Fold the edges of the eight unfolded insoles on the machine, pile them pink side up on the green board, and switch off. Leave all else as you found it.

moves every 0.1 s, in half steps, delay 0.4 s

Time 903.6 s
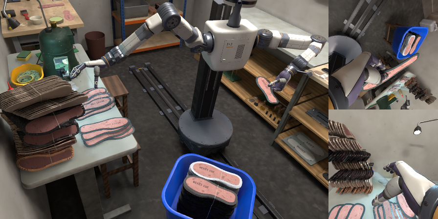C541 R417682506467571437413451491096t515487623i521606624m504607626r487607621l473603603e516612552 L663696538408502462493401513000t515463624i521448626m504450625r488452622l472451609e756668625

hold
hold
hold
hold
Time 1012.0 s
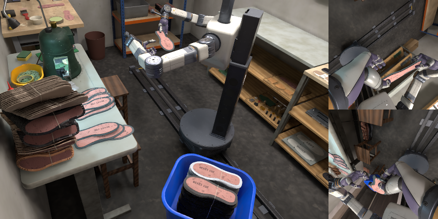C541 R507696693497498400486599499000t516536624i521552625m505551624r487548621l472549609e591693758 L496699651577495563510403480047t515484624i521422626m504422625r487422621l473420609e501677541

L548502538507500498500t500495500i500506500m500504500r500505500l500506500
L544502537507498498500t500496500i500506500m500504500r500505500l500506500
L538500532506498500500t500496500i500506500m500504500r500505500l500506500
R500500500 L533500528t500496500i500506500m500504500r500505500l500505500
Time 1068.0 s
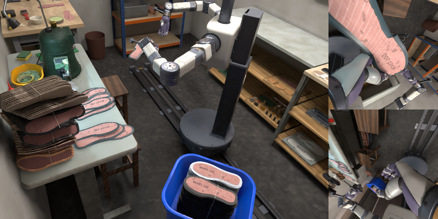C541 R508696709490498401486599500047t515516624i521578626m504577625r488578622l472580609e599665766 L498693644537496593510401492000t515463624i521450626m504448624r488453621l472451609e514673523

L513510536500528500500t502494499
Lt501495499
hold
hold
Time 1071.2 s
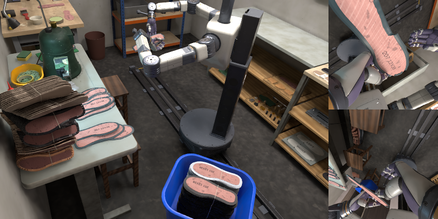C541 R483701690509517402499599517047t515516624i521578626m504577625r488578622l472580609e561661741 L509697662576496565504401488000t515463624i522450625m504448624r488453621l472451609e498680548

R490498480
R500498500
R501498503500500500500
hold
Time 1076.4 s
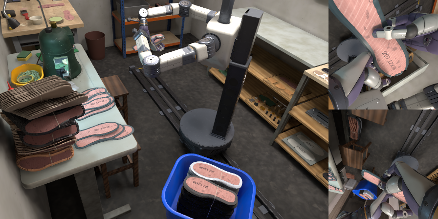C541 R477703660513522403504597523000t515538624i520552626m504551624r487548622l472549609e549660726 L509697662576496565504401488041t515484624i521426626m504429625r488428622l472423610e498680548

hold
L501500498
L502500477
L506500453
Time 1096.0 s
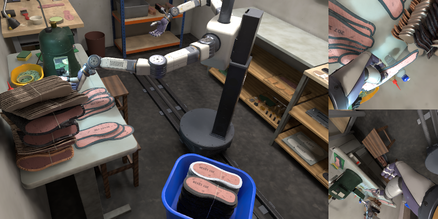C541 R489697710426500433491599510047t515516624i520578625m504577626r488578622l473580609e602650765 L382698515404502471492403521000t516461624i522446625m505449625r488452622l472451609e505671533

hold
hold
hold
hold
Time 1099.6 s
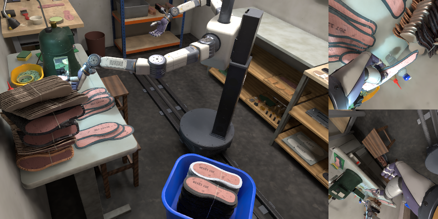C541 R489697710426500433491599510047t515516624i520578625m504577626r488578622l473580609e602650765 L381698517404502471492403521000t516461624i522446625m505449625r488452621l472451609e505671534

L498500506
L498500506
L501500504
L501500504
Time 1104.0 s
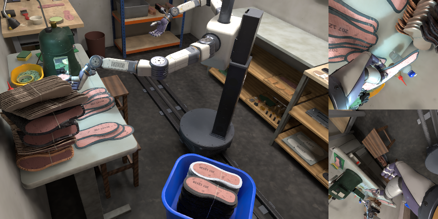C541 R489697710426500432491599510047t515516624i520578625m504577626r488578622l473580609e602650765 L382698521401502483495402519000t515461624i521446625m505449625r487451622l472451609e508671530

L499500502500502500500
hold
hold
hold
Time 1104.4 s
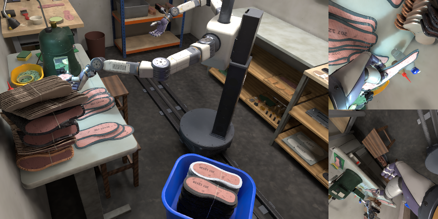C541 R489697709426500432491599510047t515516624i520578625m504577626r488578622l473580609e602650765 L382699522400502493497402519000t515461624i521446625m505449625r487452622l472451609e510672528

hold
hold
hold
hold
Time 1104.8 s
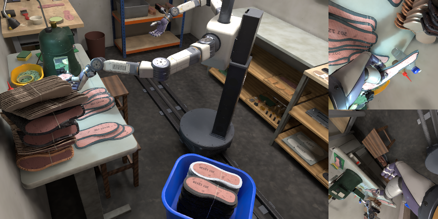C541 R489697710426500433491599510047t515516624i520578625m504577626r488578622l473580609e602650765 L382699523400502494497402519000t515461624i521446625m505449625r487452622l472451609e510672528

hold
hold
hold
hold
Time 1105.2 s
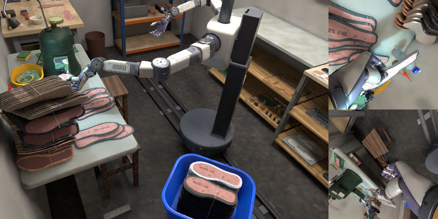C541 R489697710426500433491599510047t515516624i520578625m504577626r488578622l473580609e602650765 L382699522400502494497402519000t515461624i521446625m505449625r487452622l472451609e510672528

hold
hold
hold
hold
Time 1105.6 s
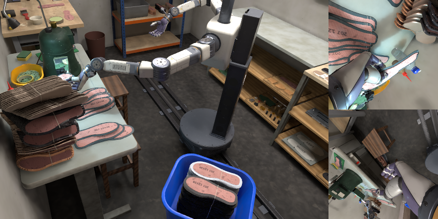C541 R489697710426500433491599510047t515516624i520578625m504577626r488578622l473580609e602650765 L382699522400502494497402519000t515461624i521446625m505449625r487452622l472451609e510672528

hold
hold
hold
hold
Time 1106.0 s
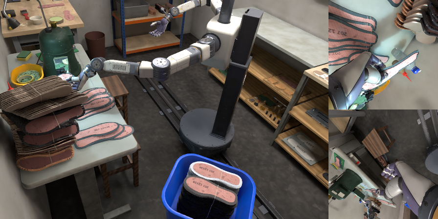C541 R489697710426500433491599510047t515516624i520578625m504577626r488578622l473580609e602650765 L382699522400502494497402519000t515461624i521446625m505449625r487452622l472451609e510672528

hold
hold
hold
hold
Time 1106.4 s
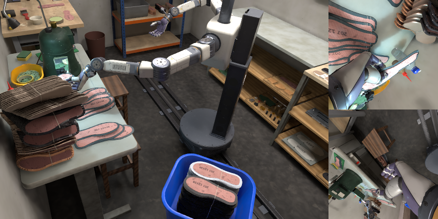C541 R489697710426500433491599510047t515516624i520578625m504577626r488578622l473580609e602650765 L382699522400502494497402519000t515461624i521446625m505449625r487452622l472451609e510672528

hold
hold
hold
hold
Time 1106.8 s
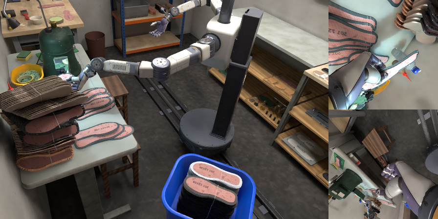C541 R489697710426500433491599510047t515516624i520578625m504577626r488578622l473580609e602650765 L382699522400502494497402519000t515461624i521446625m505449625r487452622l472451609e510672528

hold
hold
L503498503500504500500
L506498506500510500500
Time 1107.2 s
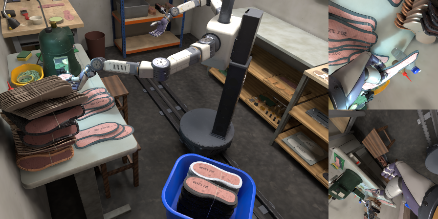C541 R489697710426500433491599510047t515516624i520578625m504577626r488578622l473580609e602650765 L382699522400502494497402519000t515461624i521446625m505449625r487452622l472451609e510672528

L509498512500514500500
L507500511500514500500
L505500515500512500500
L508500513500510500500
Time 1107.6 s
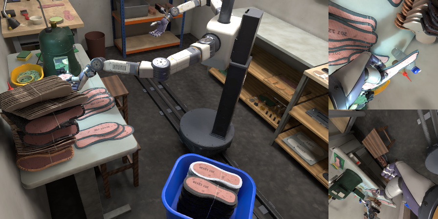C541 R489697710426500433491599510047t515516624i520578625m504577626r488578622l473580609e602650765 L382699523400502494497402519000t516461624i521446625m505449625r487452622l472451609e510671527

L507500515500512500500
L507498511500514500500
L505498510500516500500
L505500510500516500500
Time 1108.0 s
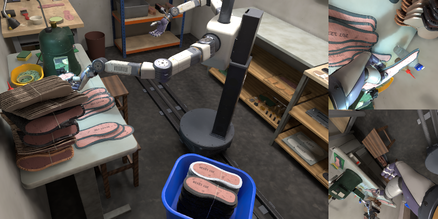C541 R489697709426500432491599510047t515516624i520578625m504577626r488578622l473580609e602650765 L384698525400502503499402520000t516461624i521446625m505449625r487451622l472451609e512671525

L504500512500516500500
L504500512500516500500
L504498508
hold
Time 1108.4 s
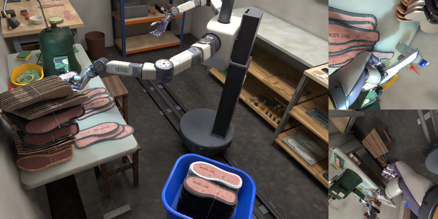C541 R489697709426500432491599510047t515516624i520578625m504577626r488578622l473580609e602650765 L385698528401502512501402520000t516461624i521446625m505449625r487451622l472451609e514671523

hold
L501500498
hold
hold
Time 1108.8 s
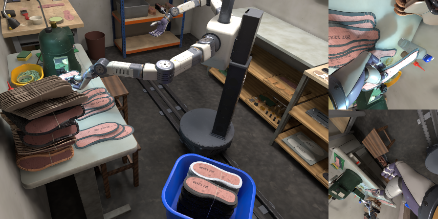C541 R489697710426500433491599510047t515516624i520578625m504577626r488578622l473580609e602650765 L386698530402502522502402519000t516461624i521446625m505449625r488452622l472451609e515671522

hold
hold
hold
hold
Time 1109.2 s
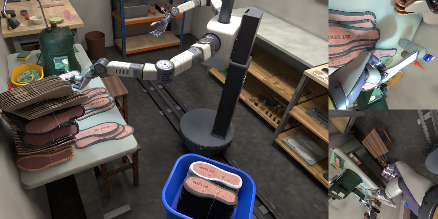C541 R489697710426500433491599510047t515516624i520578625m504577626r488578622l473580609e602650765 L386698530402502522502402519000t516461624i521446625m505449625r488452622l472451609e515671522

hold
hold
hold
hold
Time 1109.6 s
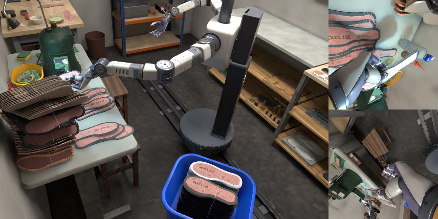C541 R489697710426500433491599510047t515516624i520578625m504577626r488578622l473580609e602650765 L386698530402502522502402519000t516461624i521446625m505449625r488452622l472451609e515671522

hold
hold
hold
hold
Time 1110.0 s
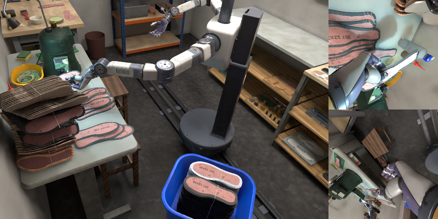C541 R489697710426500433491599510047t515516624i520578625m504577626r488578622l473580609e602650765 L386698530402502522502402519000t516461624i521446625m505449625r488452622l472451609e515671522

Li499511496
hold
hold
hold
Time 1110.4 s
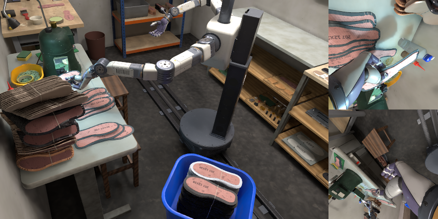C541 R489697710426500433491599510047t515516624i520578625m504577626r488578622l473580609e602650765 L386698530402502522502402519000t516461624i521446625m505449625r488452622l472451609e515671522

hold
hold
hold
hold
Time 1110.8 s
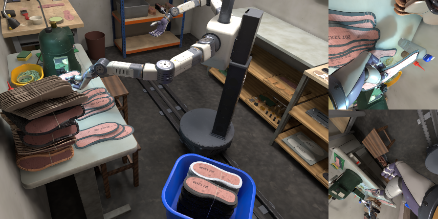C541 R489697710426500433491599510047t515516624i520578625m504577626r488578622l473580609e602650765 L386698530402502522502402519000t516462624i521447625m505449625r488452622l472451609e515671522

hold
hold
hold
hold
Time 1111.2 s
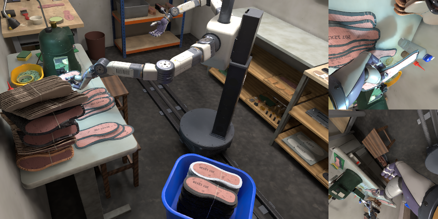C541 R489697710426500433491599510047t515516624i520578625m504577626r488578622l473580609e602650765 L386698530402502522502402519000t516462624i521447625m505449625r488452622l472451609e515671522

hold
hold
hold
hold
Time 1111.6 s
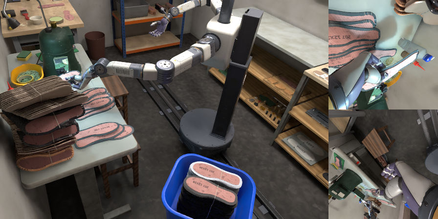C541 R489697710426500433491599510047t515516624i520578625m504577626r488578622l473580609e602650765 L386698530402502522502402519000t516462624i521447625m505449625r488452622l472451609e515671522

L504498506500506500500
L506500513502510501500
L507498515502512501500
L507500515499512502500
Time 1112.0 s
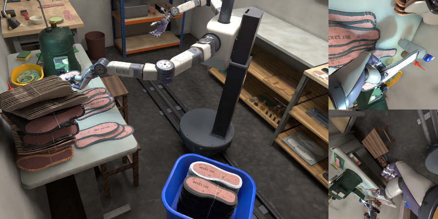C541 R489697710426500433491599510047t515516624i520578625m504577626r488578622l473580609e602650765 L386698530402502522502402519000t516462624i521447625m505449625r488452622l472451609e515671522

L507498515499514502500
L507500515500514500500
L507500515500512500500
L510500514500512500500
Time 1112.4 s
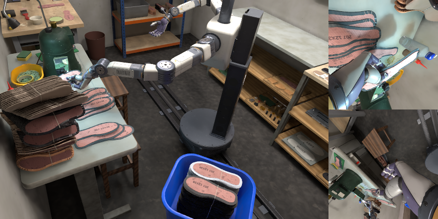C541 R489697709426500432491599510047t515516624i520578625m504577626r488578622l473580609e602650765 L387698532404502526503402519000t516462624i521447625m505449625r488452622l472451609e516671521

L510498514500512500500
L510498514500512500500
L510500514500512500500
L510500514500512500500
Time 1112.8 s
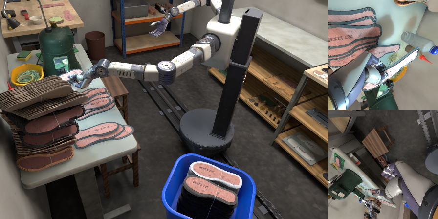C541 R489697709426500432491599510047t515516624i520578625m504577626r488578622l473580609e602650765 L388698535406501535506402518000t516462624i521447625m505449625r488452622l472451609e517672520

L510500514500512500500
L510498514500514500500
L511498512500514500500
L513498511500514500500
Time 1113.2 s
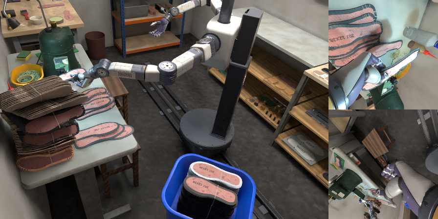C541 R489697710426500433491599510047t515516624i520578625m504577626r488578622l473580609e602650765 L390698538409501542507402518000t516462624i521447625m505449625r488452622l472451609e518672519

L513500511500512500500
L515498512500512500500
L516500510500510500500
L516498510500512500500
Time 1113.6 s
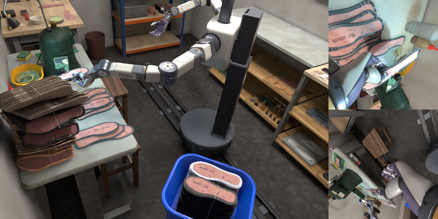C541 R489697710426500433491599510047t515516624i520578625m504577626r488578622l473580609e602650765 L393698542414501551509402517000t516462624i521447625m505449625r488452622l472451609e519672519

L516500510500512500500
L516500510500512500500
L511500506
hold
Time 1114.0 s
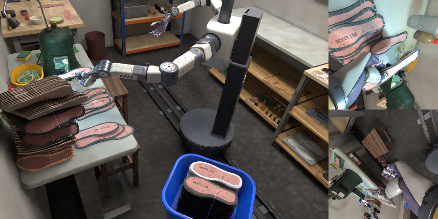C541 R489697710426500433491599510047t515516624i520578625m504577626r488578622l473580609e602650765 L396698544418501557510402516000t516462624i521447626m505449625r488452622l472451609e520671517

Li499511495r500500501
hold
hold
Lm500503499r500503498
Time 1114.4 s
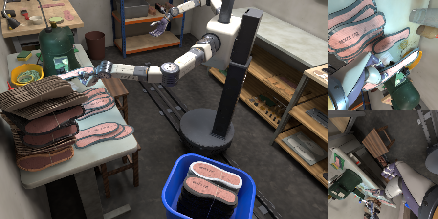C541 R489697710426500433491599510047t515516624i520578625m504577626r488578622l473580609e602650765 L398699546422502562511402516000t516462624i521447626m505449625r488452622l472451609e521671517

R499500502500498500500 L508498496
R497500508500492500500 L526498492
R497500514500488500500 L546498490
R499500516500486500500 L561494496497500501500
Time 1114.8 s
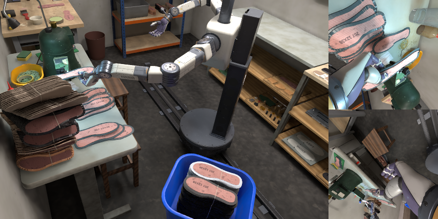C541 R489697710426500433491599510047t515516624i520578625m504577626r488578622l473580609e602650765 L398699546422502562511402516000t515462624i520447625m505449625r487451623l472451609e521671517

R499498516500486500500 L568492505
R497500516500484500500 L578492514
R497500516499484502500 L582492526501502498500
R497500514499484502500 L582492539500506500500
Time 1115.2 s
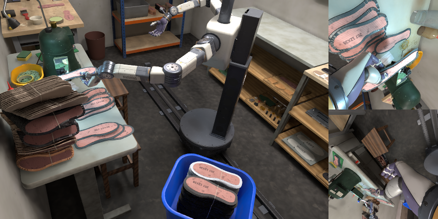C541 R489697711430500428490599509047t515516624i520578625m504577626r488578622l473580609e602654766 L404698544422502562511402516000t515462624i520447625m504449625r487452622l472451609e528668511

R500500513500486500500 L577492559500514500500
R501500509500484500500 L570496584500522500500r501501500e529490489
R504500506500484500500 L561498604500528500500
R504500506500486500500 L559500616500532500500
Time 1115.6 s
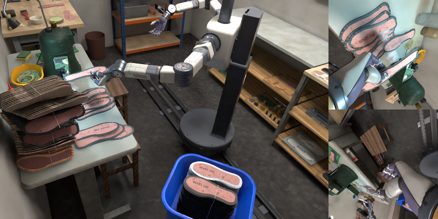C541 R489697714437500422489599508047t515516624i520578625m504577626r488578622l473580609e602658766 L417697547422502562511402517000t515462624i520447625m504449625r487452622l472451609e538663506

R506500506500486500500 L560500618500534500500
R507500505499486502500 L563500617500536500500
R508500503499484502500 L565500618500536500500
R508500501500484500500 L565500616500538500500
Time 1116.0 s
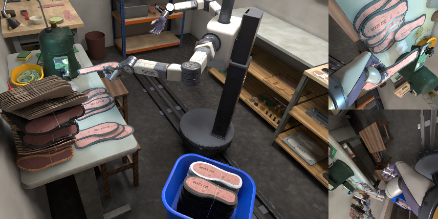C541 R489697715446499416488599507047t515516624i520578625m504577626r488578622l473580609e600661766 L432696562430502571513402515000t515462624i520447625m504449625r487452622l472451609e545660503

R510498501500484500500 L569500617500538500500
R515500499498486499500 L571500614500540500500
R518500496498486499500 L573500612501540498500
R519500494500486500500 L574500610500542500500
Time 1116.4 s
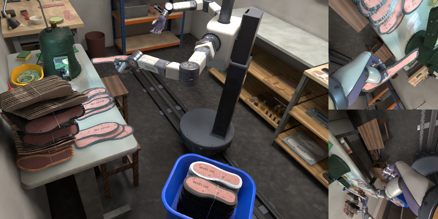C541 R491696716456499410487599505047t515516624i520578625m504577626r488578622l473580609e599663765 L447696590451502587517402511000t515462624i520447625m504449625r488452622l472451609e542661505

R517498493500484500500 L576500611500544500500
R517500495500484500500 L576500609502546501500
R517500493500484500500 L580500606501546498500e437528542
R520500492500486500500 L582498605500550500500e430526554
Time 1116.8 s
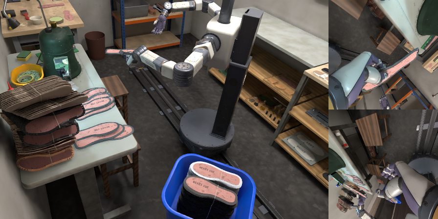C541 R495696716465498406487599503047t515516624i520578625m504577626r488578622l473580609e598664765 L462696613476502597519402507000t515462624i520447625m504449625r488452622l472451609e534666508

R523500489500486500500 L583498601500554500500
R525502488500486500500 L585502597500558500500
R526500486499484502500 L579500589500558500500
R524500485499484502500e500498500 L570500577500558500500
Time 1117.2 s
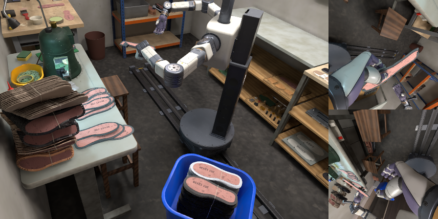C541 R498696714474499403487599502047t515516624i520578625m504577626r488578622l473580609e598665765 L477696632504502600519402501000t515462624i520447625m504449625r488452622l472451609e524671514

R527500484500484500500e500496500 L566500567500560500500
R527500484500484500500e500496500 L557500556500560500500
R524500487500488500500 L543500540502552501500
R513498492500492500500 L522500521502530501500
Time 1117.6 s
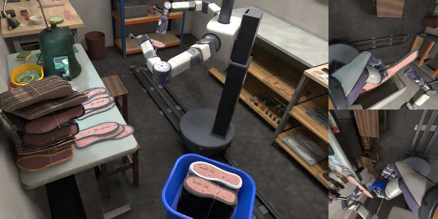C541 R504696711485498401486599500047t515516624i520578625m504577626r488578622l473580609e598665765 L497696653545502589518402493000t515462624i520447625m504449625r488452622l472451609e507678532

L508500507
hold
R498500499
hold
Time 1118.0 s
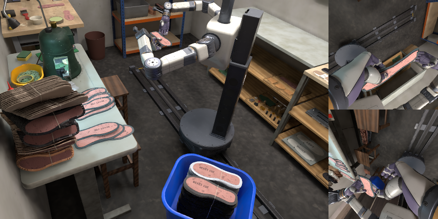C541 R509696709494498400486599499047t515516624i520578625m504577626r488578622l473580609e599665766 L508696662573502568515402487000t515462624i520447625m504449625r488452622l472451609e499682545

hold
Li500510496m500504498
L498502499
hold
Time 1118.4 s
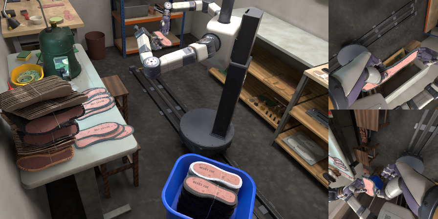C541 R510696708496498400486599499047t515516624i520578625m504577626r488578622l473580609e598665765 L509696662576502565514402486000t515462624i520447625m504449625r488452622l472451609e498682548

hold
hold
hold
hold
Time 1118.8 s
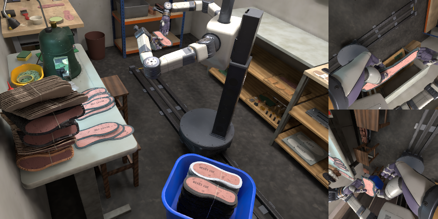C541 R509696708496498400486599499047t515516624i520578625m504577626r488578622l473580609e598665765 L509696662576502565515402486000t515462624i520447625m504449625r488452622l472451609e498682548

hold
hold
hold
hold
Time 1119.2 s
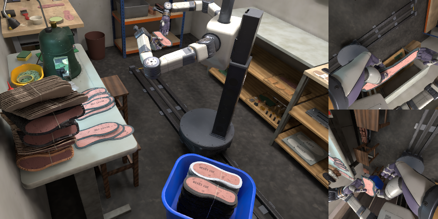C541 R509696708496498400486599499047t515516624i520578625m504577626r488578622l473580609e598665765 L509696662576502565514402486000t515462624i520447625m504449625r488452622l472451609e498682548

hold
hold
hold
hold
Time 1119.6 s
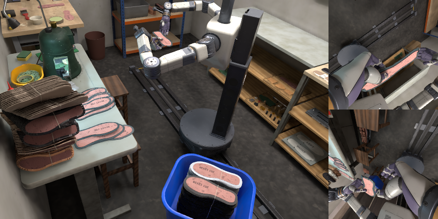C541 R509696708496498400486599499047t515516624i520578625m504577626r488578622l473580609e598665765 L509696662576502565514402486000t515462624i520447625m504449625r488452622l472451609e498682548

hold
hold
hold
hold
